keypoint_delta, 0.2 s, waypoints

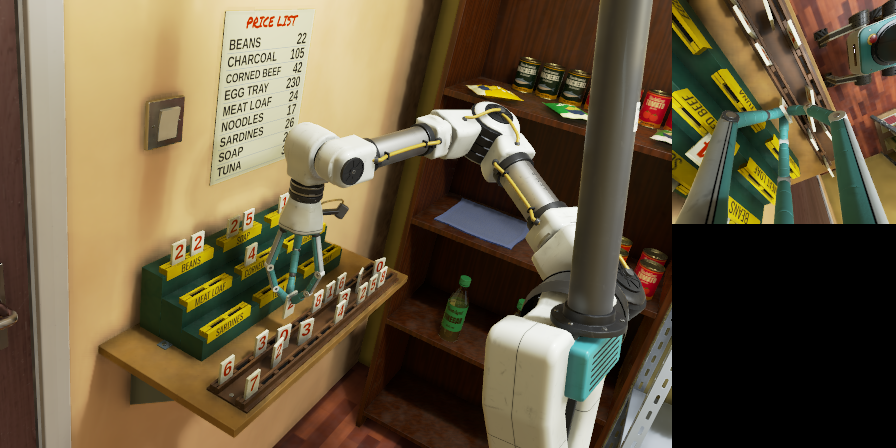R 20 628 985, 0 100 -1, -1 -1 -100, 2, tips 0 -6 199, 10 6 200, -5 2 199. Base. Camera 711, 7 43 90, 99 -17 0

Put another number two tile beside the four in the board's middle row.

R473461547505499503504499494t500512496i482490492m516491492 B500500500
